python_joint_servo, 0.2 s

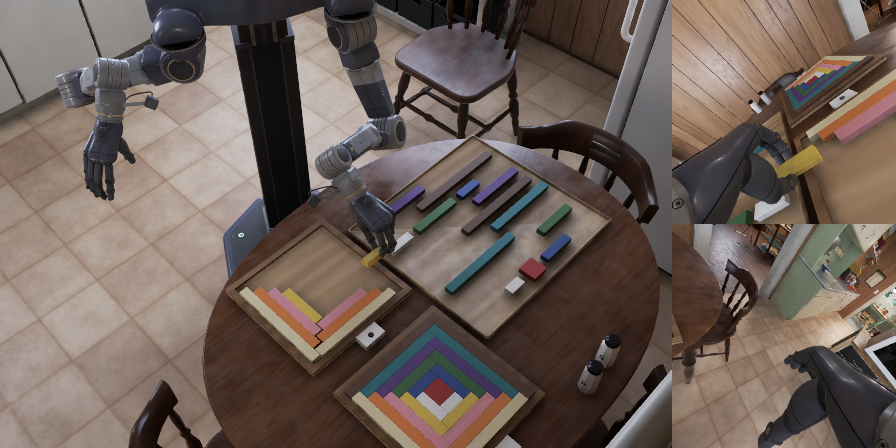R joints 99 75 -55 129 70 -102 43, 332 -401 264, 0 0 -100, 88 -48 0, 96, tips 15 -12 123, 21 106 124, 4 106 125, -13 107 122, -28 104 102. L joints 24 25 -58 100 -26 -90 61, 534 165 71, 23 14 -96, -82 -50 -27, 19, tips 15 -29 124, 24 -63 125, 6 -63 125, -10 -43 56, -22 -42 51. Torso joints 514. Base. Camera 1575 -97 1434, -64 10 -76, 21 98 -5
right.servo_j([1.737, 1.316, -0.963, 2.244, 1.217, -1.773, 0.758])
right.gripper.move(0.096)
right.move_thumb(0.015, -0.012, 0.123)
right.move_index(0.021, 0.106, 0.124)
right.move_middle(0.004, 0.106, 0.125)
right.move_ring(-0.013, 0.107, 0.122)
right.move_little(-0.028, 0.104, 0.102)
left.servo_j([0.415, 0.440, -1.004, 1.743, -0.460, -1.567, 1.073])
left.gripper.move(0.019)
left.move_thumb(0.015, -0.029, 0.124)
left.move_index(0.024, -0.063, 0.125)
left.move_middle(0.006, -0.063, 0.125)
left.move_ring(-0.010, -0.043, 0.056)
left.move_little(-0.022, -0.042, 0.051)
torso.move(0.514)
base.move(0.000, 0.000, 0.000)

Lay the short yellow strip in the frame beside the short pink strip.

right.servo_j([1.737, 1.315, -0.963, 2.244, 1.217, -1.773, 0.757])
left.servo_j([0.209, 0.566, -0.970, 1.571, -0.451, -1.599, 1.218])
left.gripper.move(0.004)
left.move_thumb(0.017, -0.046, 0.119)
left.move_index(0.023, -0.055, 0.123)
left.move_middle(0.006, -0.056, 0.122)
left.move_little(-0.021, -0.041, 0.051)
